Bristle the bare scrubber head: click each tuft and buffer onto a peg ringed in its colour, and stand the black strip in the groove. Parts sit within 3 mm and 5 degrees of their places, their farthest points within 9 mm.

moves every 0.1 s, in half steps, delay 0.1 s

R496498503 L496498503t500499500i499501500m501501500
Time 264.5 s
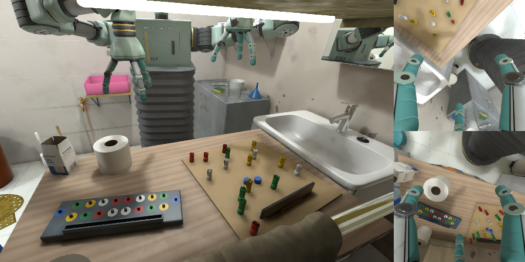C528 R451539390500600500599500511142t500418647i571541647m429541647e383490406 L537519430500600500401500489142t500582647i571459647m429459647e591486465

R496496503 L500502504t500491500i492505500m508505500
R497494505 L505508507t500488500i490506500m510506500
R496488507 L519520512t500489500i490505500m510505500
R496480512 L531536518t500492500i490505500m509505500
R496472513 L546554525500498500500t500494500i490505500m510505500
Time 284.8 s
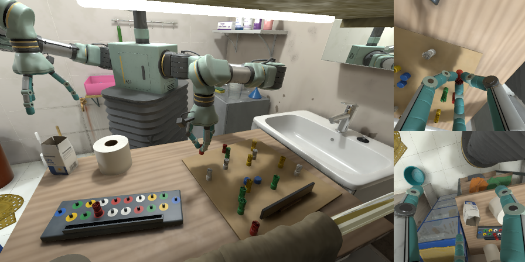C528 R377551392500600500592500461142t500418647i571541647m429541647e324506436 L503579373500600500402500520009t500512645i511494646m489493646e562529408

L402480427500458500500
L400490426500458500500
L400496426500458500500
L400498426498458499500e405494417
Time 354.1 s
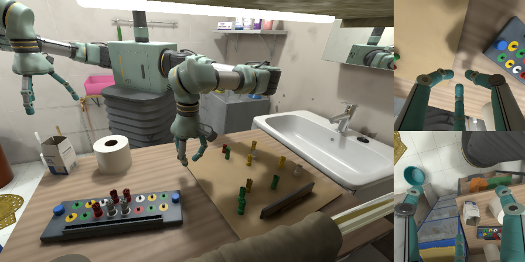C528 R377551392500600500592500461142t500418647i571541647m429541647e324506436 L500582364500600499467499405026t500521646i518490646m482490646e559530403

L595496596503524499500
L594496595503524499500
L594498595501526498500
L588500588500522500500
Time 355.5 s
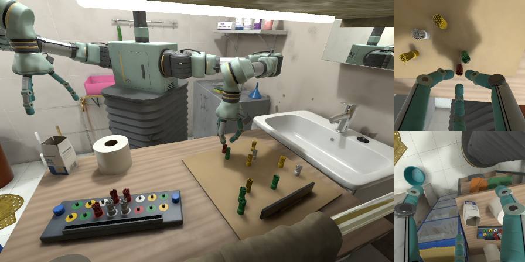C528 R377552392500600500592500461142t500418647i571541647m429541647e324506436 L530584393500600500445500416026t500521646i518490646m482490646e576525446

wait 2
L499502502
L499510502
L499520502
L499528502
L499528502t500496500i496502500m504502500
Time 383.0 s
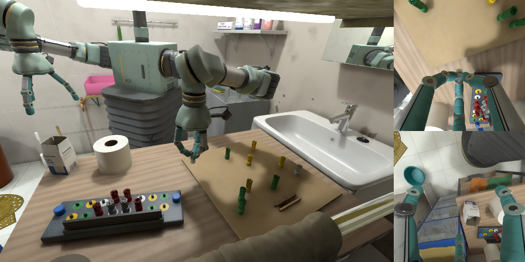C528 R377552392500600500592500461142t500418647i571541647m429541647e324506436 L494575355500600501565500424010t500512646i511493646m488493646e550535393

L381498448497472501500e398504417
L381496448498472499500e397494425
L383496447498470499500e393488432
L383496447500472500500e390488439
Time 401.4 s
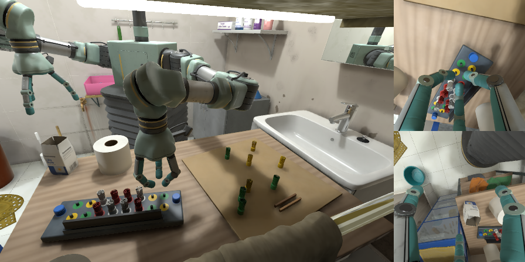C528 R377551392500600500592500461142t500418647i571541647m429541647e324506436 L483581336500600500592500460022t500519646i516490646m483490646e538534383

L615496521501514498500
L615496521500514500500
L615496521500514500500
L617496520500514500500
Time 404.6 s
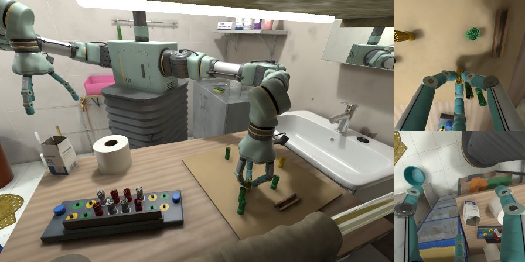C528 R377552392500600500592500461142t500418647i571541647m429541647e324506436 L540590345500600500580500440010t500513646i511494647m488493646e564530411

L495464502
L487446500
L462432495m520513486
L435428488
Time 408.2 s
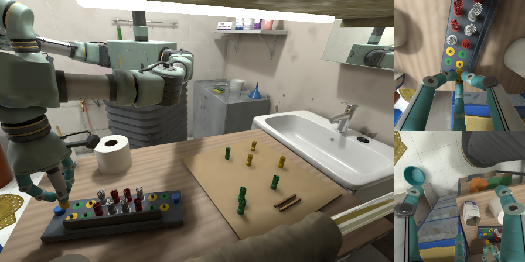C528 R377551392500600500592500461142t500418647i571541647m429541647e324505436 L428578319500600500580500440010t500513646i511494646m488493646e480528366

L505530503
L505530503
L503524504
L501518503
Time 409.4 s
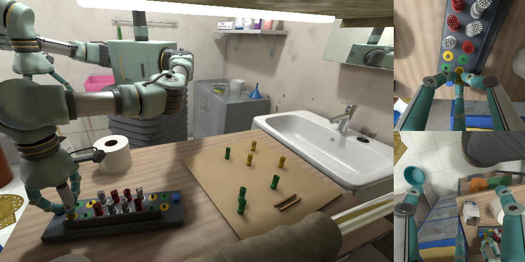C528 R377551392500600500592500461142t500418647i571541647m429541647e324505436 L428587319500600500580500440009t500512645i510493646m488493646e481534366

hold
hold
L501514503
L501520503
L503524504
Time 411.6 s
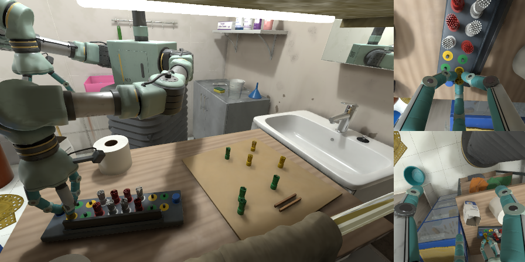C528 R377551392500600500592500461142t500418647i571541647m429541647e324505436 L428587319500600500580500440013t500514646i512493647m487492647e481534366

L501488503t500503499i502499499m498499499
L503476504t500502500
L510456507
L521444512t500501500i502499500m499500500
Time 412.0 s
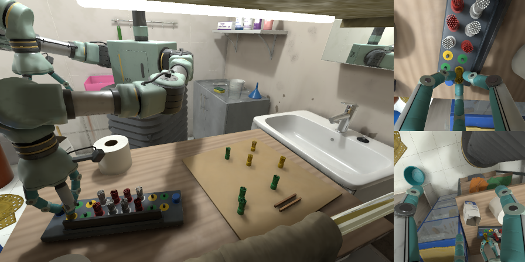C528 R377552392500600500592500461142t500418647i571541647m429541647e324505436 L428585319500600500580500440018t500517646i514492646m485491646e481532366

L549450527t500502501m499500501
L579466539t500504501i503498501m497499501
L605484549
L614492554
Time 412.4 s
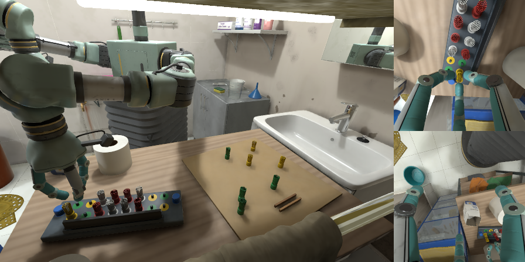C528 R377552392500600500592500461142t500418647i571541647m429541647e324505436 L438577324500600499580500440023t500520647i517491646m483490646e497529367

L615498556i501499500
L615498556
L613498556
L614496554
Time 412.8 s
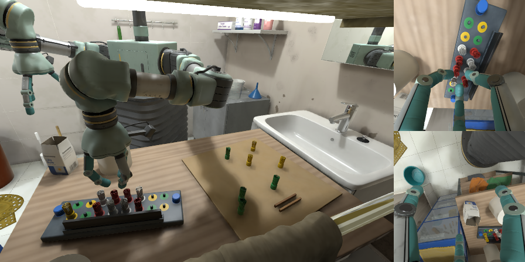C528 R377551392500600500592500461142t500418647i571541647m429541647e324505436 L459577333500600499580500440026t500521647i518490646m482490647e520531373

L614496554
L614496554
L613498556
L613498556
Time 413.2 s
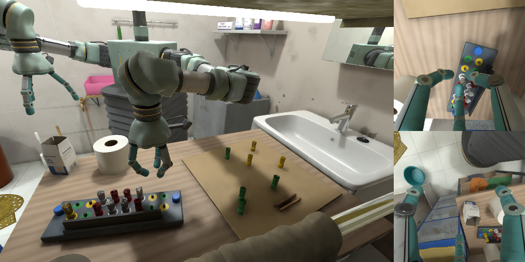C528 R377551392500600500592500461142t500418647i571541647m429541647e324505436 L480577342500600499580500440026t500521647i518489646m482490647e539531384

L613498556
L614496554
L611496555
L611496555
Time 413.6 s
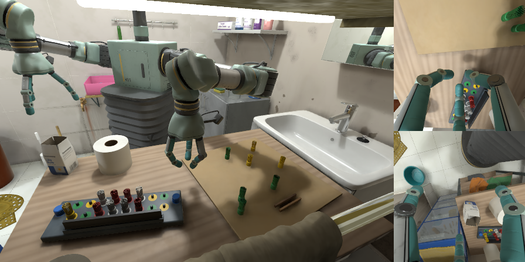C528 R377551392500600500592500461142t500418647i571541647m429541647e324505436 L500577352500600500580500440026t500521647i518489646m482490647e556529399

L611498555
L614498554
L614496554
L614496554
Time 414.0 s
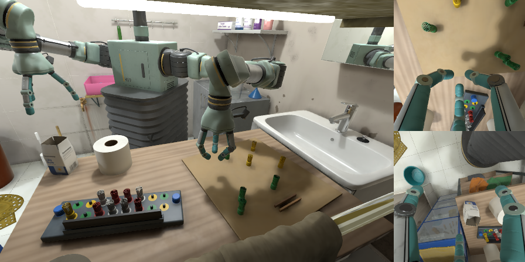C528 R377551392500600500592500461142t500418647i571541647m429541647e324505436 L521577361500600500580500440026t500521647i518489646m482490647e567527417

L611500555
L609506554
L595514547
L575522537
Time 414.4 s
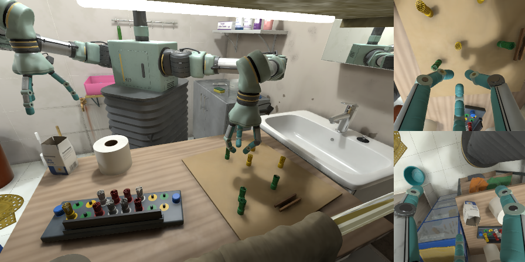C528 R377551392500600500592500461142t500418647i571541647m429541647e324505436 L541578371500600500580500440026t500521647i518489646m482490647e574524435

L546526525
L522522513
L506512505
L501504503
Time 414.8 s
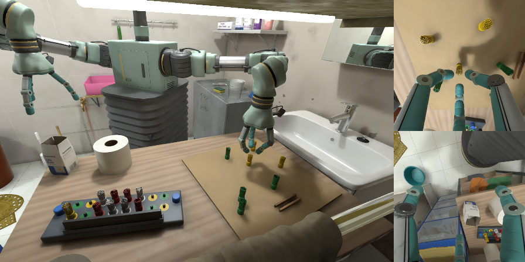C528 R377551392500600500592500461142t500418647i571541647m429541647e324505436 L549583375500600500580500440026t500521647i518489646m482490647e575523440

hold
hold
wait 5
L496500503
L495508502
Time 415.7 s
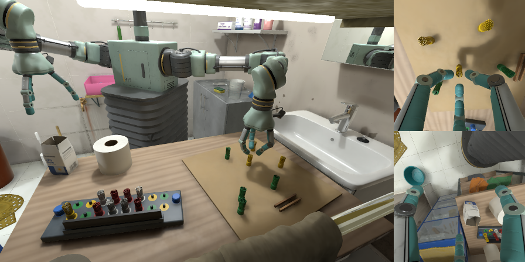C528 R377551392500600500592500461142t500418647i571541647m429541647e324505436 L549583375500600500580500440026t500521647i518489646m482490647e575523440

L495518502
L495526502
L497526501t500494500i496502500m505502500
L497520501
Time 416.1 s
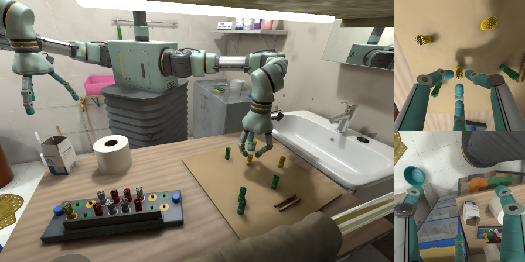C528 R377551392500600500592500461142t500418647i571541647m429541647e324505436 L549587375500600500580500440026t500521647i518490646m482490647e575524440

L499512502t500494500i496503500m505503500
Lt500494500i496503500m505503500
Lt500494500i496503500m505503500
Lt500498499i499501499m502501499
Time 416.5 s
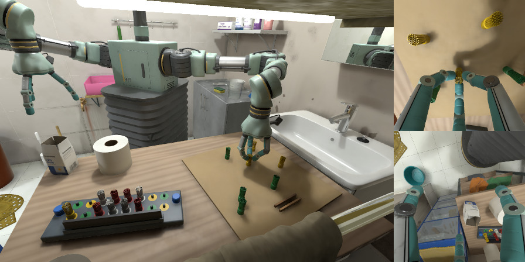C528 R377551392500600500592500461142t500418647i571541647m429541647e324505436 L549589374500600500580500440014t500513647i514492647m487492647e575524440

Lt500490494i487507492m513508492
Lt500481488i477514483m524514482
L498492504t500475484i470517477m530517476
L498484504t500477485i471517478
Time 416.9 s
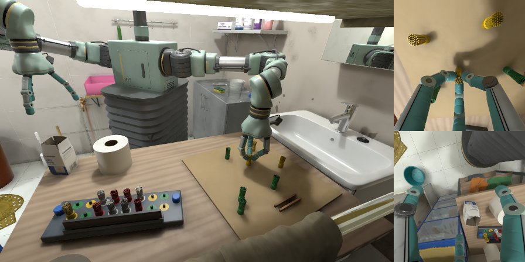C528 R377552392500600500592500461142t500418647i571541647m429541647e324505436 L549590374500600500580500440010t500512646i512493646m489493646e575524440

L495466502500502500500i472517478
L487448498
L470432489500504500500
L444428479500506500500
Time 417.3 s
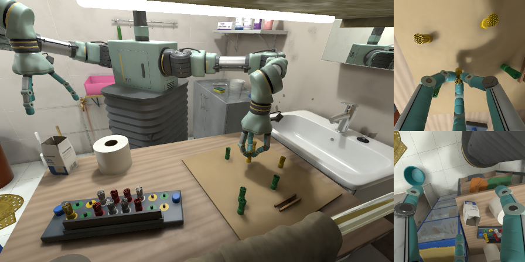C528 R377551392500600500592500461142t500418647i571541647m429541647e324505436 L547583374500600500579500439009t500511646i512493645m489494646e575523439

L418438468500510500500
L397456460500510500500
L385474457500510500500
L381488457500508500500
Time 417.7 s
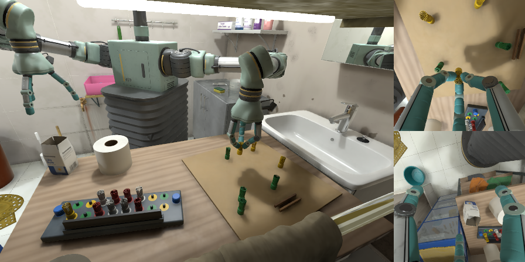C528 R377552392500600500592500461142t500418647i571541647m429541647e324505436 L533574368500600500576500435009t500511646i512493645m489494646e570525424

L381494457500508500500
L381498457500508500500
L380496454500510500500
L380496454499510502500e422516397
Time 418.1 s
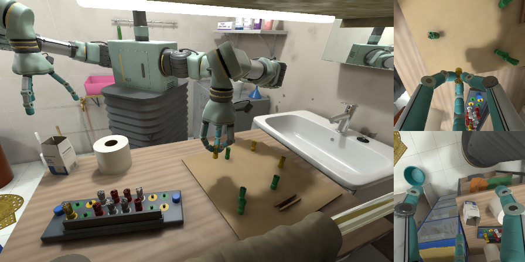C528 R377552392500600500592500461142t500418647i571541647m429541647e324505436 L511573360500600500572500431009t500511646i512493645m489494646e559530404

L380496454499510502500e416508403
L381496457499508502500
L381498457498508499500
L381498457498508499500
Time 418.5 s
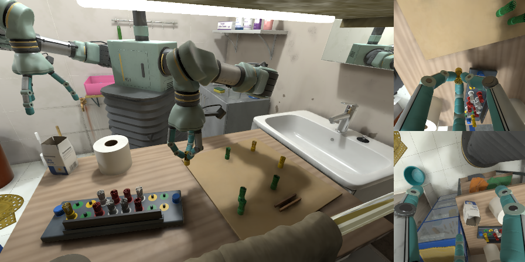C528 R377552392500600500592500461142t500418647i571541647m429541647e324505436 L490573351500600501568501427009t500511646i512493645m489494646e544531387

L380496454498510499500
L382496455499510502500
L382496455499510502500
L382498455499510502500
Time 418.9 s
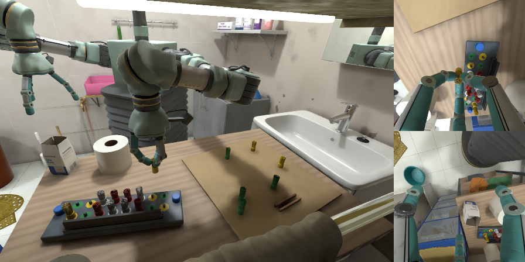C528 R377552392500600500592500461142t500418647i571541647m429541647e324505436 L468573342500600500564500423009t500511646i512493645m489494646e525531375

L381498457498510499500
L381498457498508499500
L388498460498508499500
L404502464499506502500
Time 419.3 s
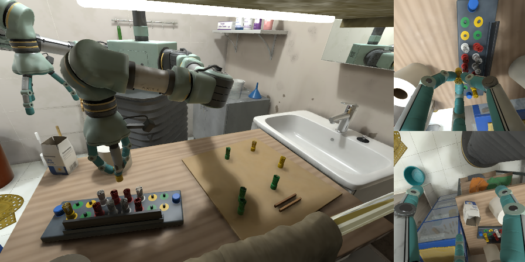C528 R377552392500600500592500461142t500418647i571541647m429541647e324505436 L447573334500600501559500419009t500511646i512493645m489494646e503529368

L428504474
L454506484t500478486i472518478m530515476
L477506493
hold
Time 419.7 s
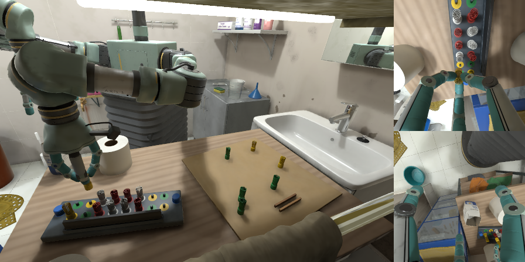C528 R377552392500600500592500461142t500418647i571541647m429541647e324505436 L434574329500600501558501418009t500511646i512493646m489493646e493529366

hold
hold
hold
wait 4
L501506503
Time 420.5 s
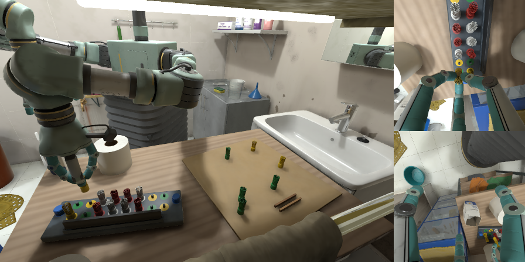C528 R377552392500600500592500461142t500418647i571541647m429541647e324505436 L434575329500600500558500418009t500511646i512493646m489493646e492529366

L502516501
L504528502
L502532501
L501532503
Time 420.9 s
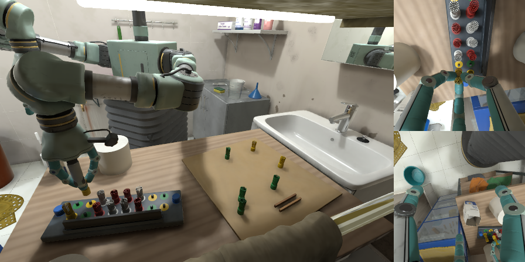C528 R377552392500600500592500461142t500418647i571541647m429541647e324505436 L434579328500600500558500418009t500511646i512493646m489493646e493532366

L499526502
L500520504
L501516503
L501516503
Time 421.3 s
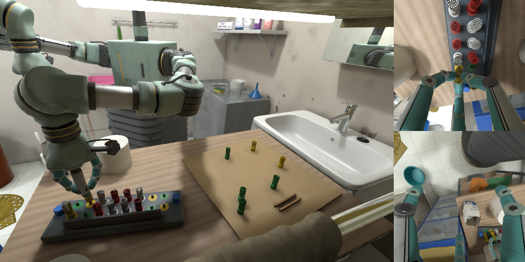C528 R377552392500600500592500461142t500418647i571541647m429541647e324505436 L434584328500600500557500418009t500511646i512493646m489493646e493535367

L501518503
L501520503
L499516502
L499510502
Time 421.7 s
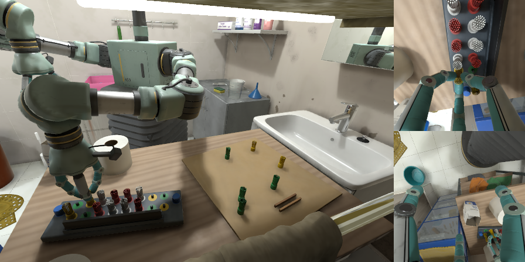C528 R377551392500600500592500461142t500418647i571541647m429541647e324505436 L434587328499600500558500418009t500511646i512493645m489493646e493537367

hold
L501510503501502498500
hold
hold
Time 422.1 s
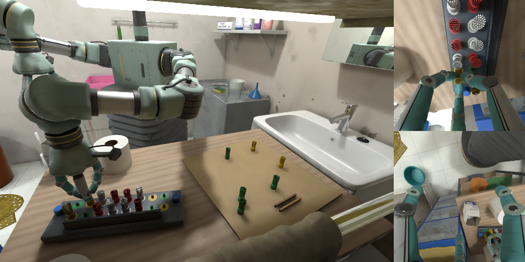C528 R377551392500600500592500461142t500418647i571541647m429541647e324505436 L434587328500600500557500418009t500511645i512493645m489493645e493537367

L501514503
L501520503
L501524503
L501526503i471516478m528517478
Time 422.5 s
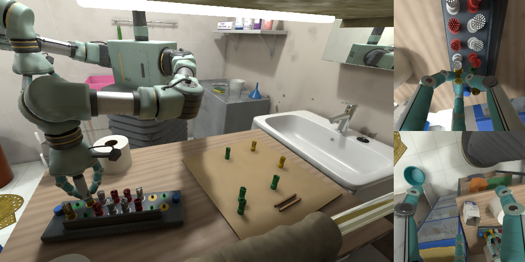C528 R377551393500600500592500461142t500418647i571541647m429541647e324505436 L434587328500600500557500418009t500511645i512493645m490493645e493538367

L501528503
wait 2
L501524503
L501514503
L501504503
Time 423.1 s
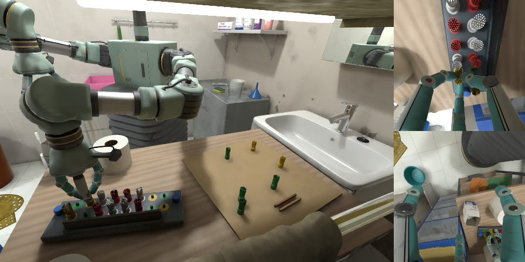C528 R377551393500600500592500461142t500418647i571541647m429541647e324505436 L434587328499600500557500418009t500511645i512493645m489494645e493538367

L501498503
L501494503
hold
L501494503
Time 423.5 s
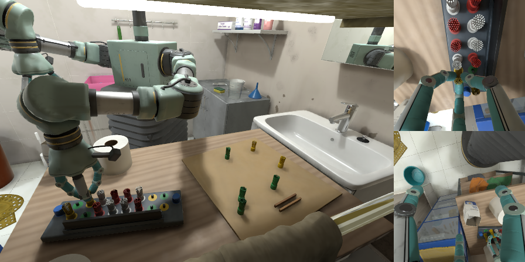C528 R377552392500600500592500461142t500418647i571541647m429541647e324505436 L434587328500600501557500418009t500511645i512493645m489494646e493537367

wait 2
Lt500488494i484509491m516509491
L501498503t500499500i499500500m501500500
Lt500501500i501499500m499499500
Lt500502499i502499499m498499499
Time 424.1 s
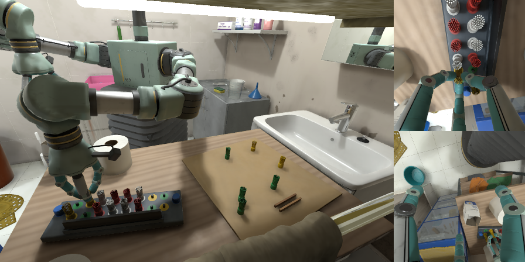C528 R377551392500600500592500461142t500418647i571541647m429541647e324505436 L434587328500600500557500418013t500513646i514492646m487492647e493537367

L500492504t500503499i502499499m498499499
L500482504
L507468508
L522456515t500502500m499499500
